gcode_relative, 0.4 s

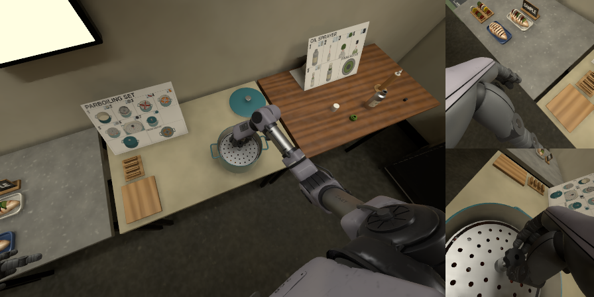R 472 -324 137, 0 0 -100, 43 90 0, 28, tips 14 24 124, 22 68 125, 5 66 125, -12 43 56, -28 40 51. L 426 385 446, 3 -51 -86, -47 -77 44, 96, tips 15 12 123, 26 -105 124, 5 -106 125, -16 -106 122, -40 -102 103. Base. Head -35 66. Camera 209 -34 933, 33 -23 -91, -57 -82 0

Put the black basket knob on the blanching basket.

T1 G91 G1 X-0.1 Y0.0 Z-4.8 A0.0 B0.0 C0.0 S13.7
T1 M100 (thumb) 1.6 0.9 0.0
